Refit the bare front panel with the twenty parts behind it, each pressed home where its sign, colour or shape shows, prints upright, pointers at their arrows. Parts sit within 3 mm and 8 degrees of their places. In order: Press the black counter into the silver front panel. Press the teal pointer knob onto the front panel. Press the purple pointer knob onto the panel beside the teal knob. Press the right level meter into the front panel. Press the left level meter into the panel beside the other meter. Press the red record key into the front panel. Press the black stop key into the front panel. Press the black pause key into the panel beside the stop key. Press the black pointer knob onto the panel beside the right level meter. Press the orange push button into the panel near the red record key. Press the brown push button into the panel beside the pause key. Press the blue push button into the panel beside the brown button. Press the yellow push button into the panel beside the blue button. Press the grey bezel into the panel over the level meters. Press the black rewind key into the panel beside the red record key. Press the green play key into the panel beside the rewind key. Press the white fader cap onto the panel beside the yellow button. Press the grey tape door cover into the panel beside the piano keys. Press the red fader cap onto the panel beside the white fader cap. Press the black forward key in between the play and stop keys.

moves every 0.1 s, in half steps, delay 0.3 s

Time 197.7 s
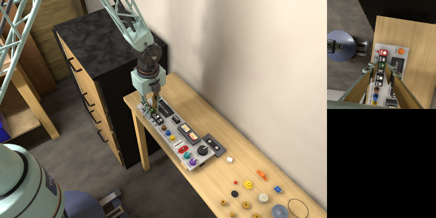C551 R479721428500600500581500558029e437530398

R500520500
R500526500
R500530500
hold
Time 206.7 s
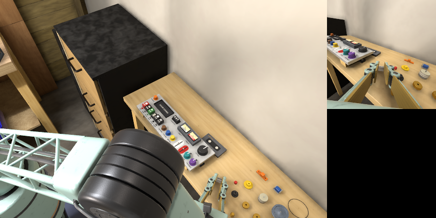C551 R547729344538537585591500459023e486584284

R500470500
R492452510498498506500
R471446531495488518500
R448448554489478530500
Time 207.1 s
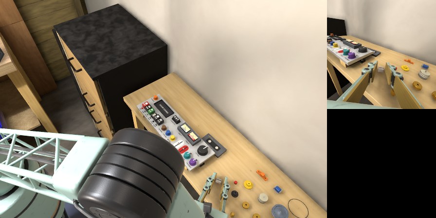C551 R547728344539537584591500459032e486583284

R430454563480470541500
R422460555470466547500
R429470533460470545500
R439478514454474542500
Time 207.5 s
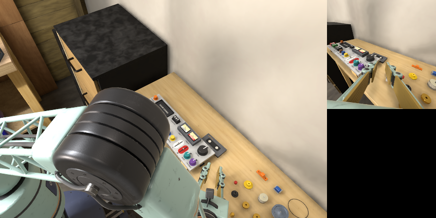C551 R539717352524546585594512467032e481570291

R460490495447480536500
R485504475439484528500
R509510466433488516500
R541514463432496502500
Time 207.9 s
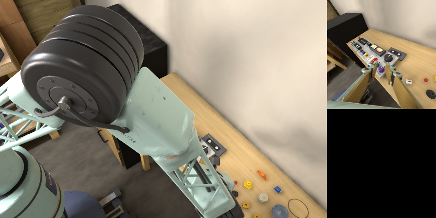C551 R525711358491571570591534477032e473552309

R565516462434500492500
R579514471443502484500
R587510481453504478500
R576502493465504477500
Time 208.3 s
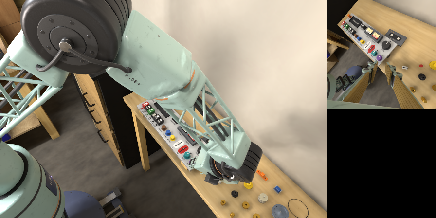C551 R529713350482593533590529467032e470544326

R560500500475502479500
R538498503485502485500
R520498503490500490500
R508500500
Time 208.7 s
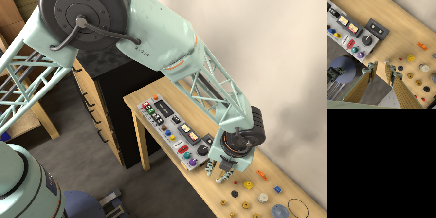C551 R545715347494600506591508459032e470544339

hold
hold
hold
R500522498
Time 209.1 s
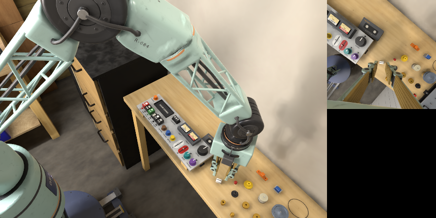C551 R549715347500600500591500458032e469543343

R500544498
R500556498
R498550500
R500540500
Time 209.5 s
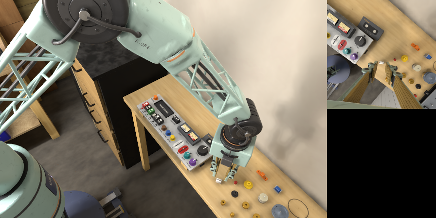C551 R548717347500600500591500459032e470544343

R500532500
R500520500
R500512500
hold
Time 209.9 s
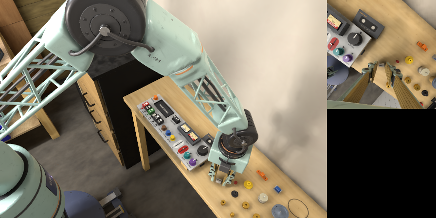C551 R548728347499600500591500459032e475550344

R500502500
hold
R500500500500498500479
hold
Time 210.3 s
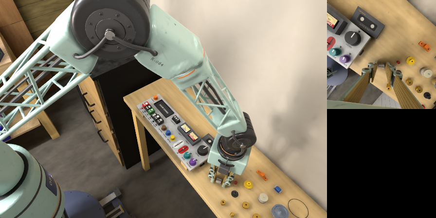C551 R548730347500600500591500459032e477552344

R500500500500500500500
hold
hold
hold
hold
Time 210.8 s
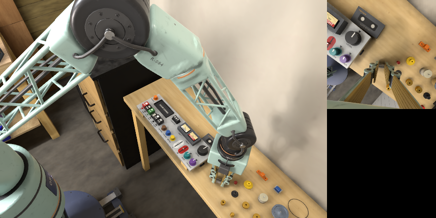C551 R548730347500600500591500459021e476552344

hold
R500478500
R498452502500502500500
R483430515500510500500
R467428533500518500500
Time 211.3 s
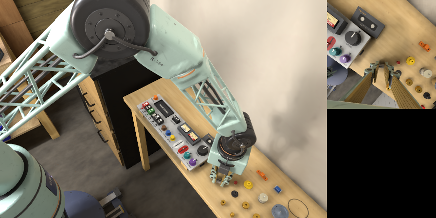C551 R548730347500600500591500459020e476552344

R446438554500522502500
R431452568500524502500
R423470577500526504500
R421480579500526504500
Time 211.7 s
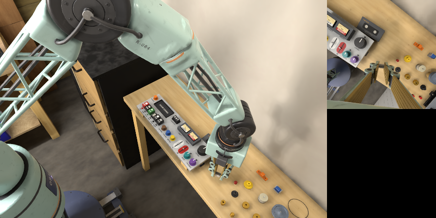C551 R545717350501600500588499453020e468542345

R421490579502526504500
R421498579502526504500
R427506573502526504500
R438514564502524502500
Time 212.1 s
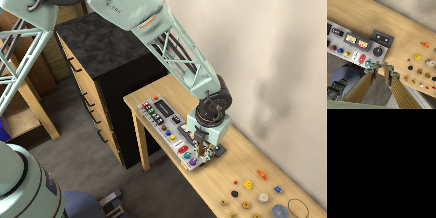C551 R530710366502600499578498437020e456532355

R454518548504520502500
R467520533504514504500
R483518517504510504500
R494514506502506502500
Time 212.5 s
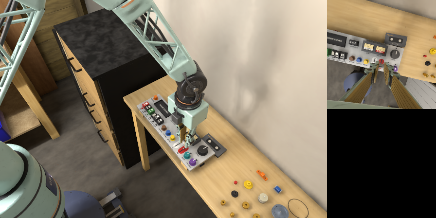C551 R514710381501600498564498424020e449528365

R498506500
hold
hold
hold
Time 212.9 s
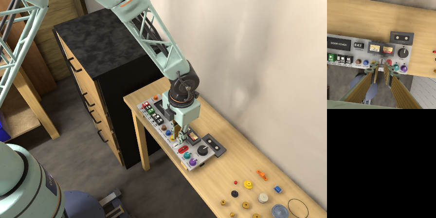C551 R510714386500600500558500419020e450529368

R500510500
R500518500
R502520500
R500516500
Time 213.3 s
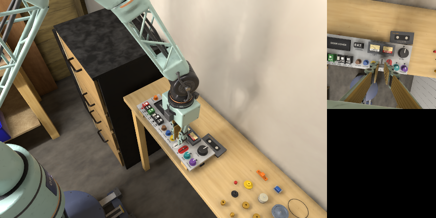C551 R509714386500600500558500419020e450529368

R500512500
R500510500
R500510500
R500512500
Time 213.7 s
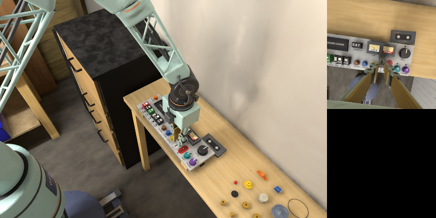C551 R510718386500600500558500419020e452531369

R500510500
R500506500
hold
hold
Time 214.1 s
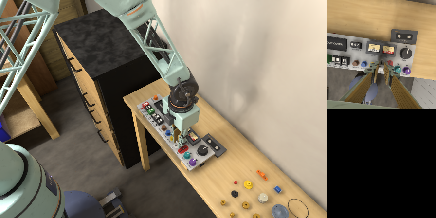C551 R510720386500600500558500419020e454533369

R500508500
R500512500
R500516500
R500522500
R500526500
R500528500
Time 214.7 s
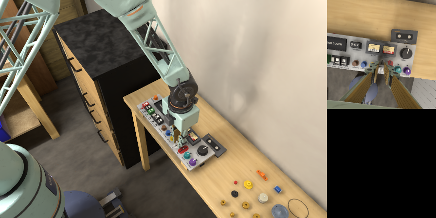C551 R509721386500600500558500419020e454533369

R500530500
hold
hold
R500516500
R500504500500500502510
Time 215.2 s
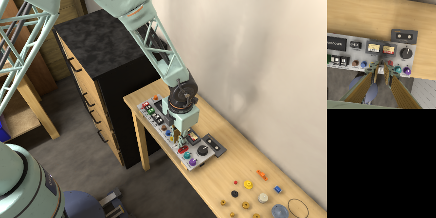C551 R509721385500600500558500419020e455533369

R500502500500500500508
R500500500500500500500
hold
R500496500
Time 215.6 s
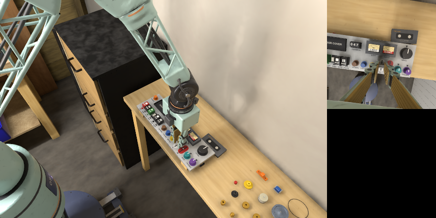C551 R510721385499600500558500418021e455533369

R498476500
R490456498500500502500
R455460482501498514500
R417484469503496528500
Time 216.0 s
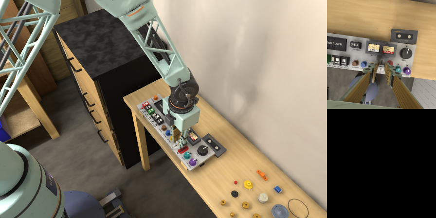C551 R509720385500600500558500419028e454533369

R393508464507494538500
R381516470510494542540
R377520477514494545540
R374516485518496545540
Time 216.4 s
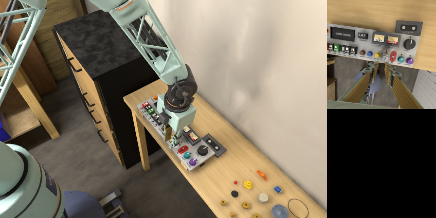C551 R498714381488599501559508420028e450528365

R372514495524498545540
R374510505530498545540
R375504517538502545540
R379496532544506544540
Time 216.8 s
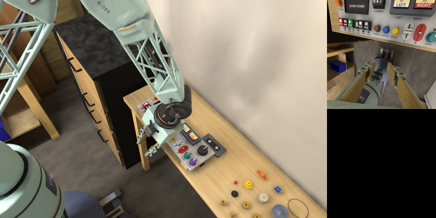C551 R472717377460591511556534424055e456532359

R388488548557512540540
R404484563565520536540
R438482564567528528540
R468482563565534518540
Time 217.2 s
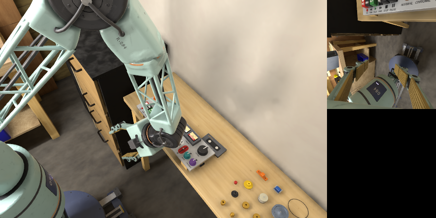C551 R446717382437570534541567438111e468542351

R494484556560538508529
R518492547554544500500
R539498539550550496500
R555506526544554490500
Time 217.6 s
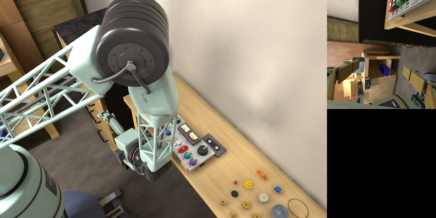C551 R434714395439536570520593469169e484562338

R568518512537558483500
R578526499529560479500
R587538483521562477500
R591548467513566474500
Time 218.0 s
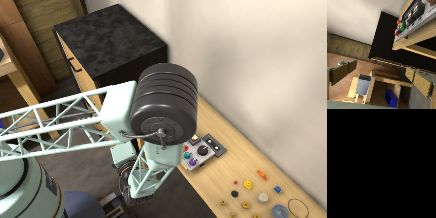C551 R443714403468511594520598495176e497587322

R586554455505564474500
R572556451499556476500
R556550454495544482500
R540540459492534488500
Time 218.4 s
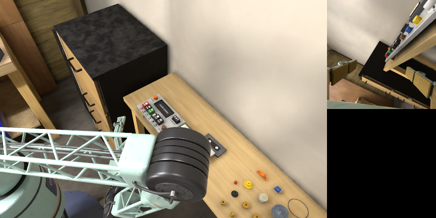C551 R461722399511500599536593496176e504614305

R523526473494524492500
R513516484496514496500
hold
R502502498
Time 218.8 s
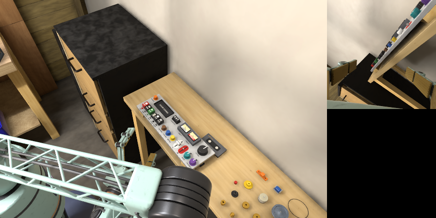C551 R471731390538500593545587482176e505634293

R500500500500502500500
R500500500
hold
hold
